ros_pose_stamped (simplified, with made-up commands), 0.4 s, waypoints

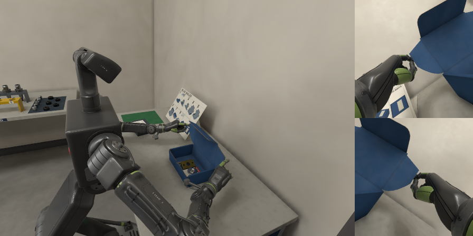R 561 -207 922, 81 29 -51, 48 17 86, 0, tips 33 78 94, 29 110 121, 6 40 64, -10 38 59, -22 38 55. L 563 207 925, 79 -34 -51, -46 21 -86, 0, tips 32 -78 94, 27 -110 121, 6 -40 64, -9 -38 59, -22 -37 54. Base. Camera 9 -707 1569, 42 79 -45, 89 -45 5
right_pose: {position: {x: 0.5605, y: -0.2072, z: 0.9222}, orientation: {x: 0.502, y: 0.709, z: 0.404, w: 0.286}}
right_gripper: {position: 0.0000}
right_thumb: {thumb_x: 0.0332, thumb_y: 0.0784, thumb_z: 0.0940}
right_index: {index_x: 0.0289, index_y: 0.1097, index_z: 0.1215}
right_middle: {middle_x: 0.0055, middle_y: 0.0401, middle_z: 0.0636}
right_ring: {ring_x: -0.0102, ring_y: 0.0375, ring_z: 0.0588}
right_little: {little_x: -0.0222, little_y: 0.0379, little_z: 0.0545}
left_pose: {position: {x: 0.5632, y: 0.2074, z: 0.9253}, orientation: {x: -0.474, y: 0.727, z: -0.414, w: 0.274}}
left_gripper: {position: 0.0000}
left_thumb: {thumb_x: 0.0323, thumb_y: -0.0780, thumb_z: 0.0944}
left_index: {index_x: 0.0275, index_y: -0.1095, index_z: 0.1215}
left_middle: {middle_x: 0.0057, middle_y: -0.0399, middle_z: 0.0640}
left_ring: {ring_x: -0.0095, ring_y: -0.0380, ring_z: 0.0585}
left_little: {little_x: -0.0220, little_y: -0.0371, little_z: 0.0545}
base: {forward: 0.0000, left: 0.0000, turn_left: 0.000}

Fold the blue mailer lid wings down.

right_pose: {position: {x: 0.5301, y: -0.1965, z: 0.9222}, orientation: {x: 0.502, y: 0.709, z: 0.405, w: 0.286}}
right_thumb: {thumb_x: 0.0331, thumb_y: 0.0781, thumb_z: 0.0947}
right_index: {index_x: 0.0289, index_y: 0.1090, index_z: 0.1215}
right_middle: {middle_x: 0.0056, middle_y: 0.0397, middle_z: 0.0641}
right_ring: {ring_x: -0.0104, ring_y: 0.0376, ring_z: 0.0590}
right_little: {little_x: -0.0220, little_y: 0.0380, little_z: 0.0545}
left_pose: {position: {x: 0.5308, y: 0.1928, z: 0.9238}, orientation: {x: -0.473, y: 0.728, z: -0.414, w: 0.274}}
left_thumb: {thumb_x: 0.0323, thumb_y: -0.0780, thumb_z: 0.0945}
left_index: {index_x: 0.0287, index_y: -0.1102, index_z: 0.1209}
left_middle: {middle_x: 0.0058, middle_y: -0.0398, middle_z: 0.0640}
left_ring: {ring_x: -0.0095, ring_y: -0.0381, ring_z: 0.0584}
left_little: {little_x: -0.0222, little_y: -0.0369, little_z: 0.0546}
base: {forward: 0.0000, left: 0.0002, turn_left: 0.000}
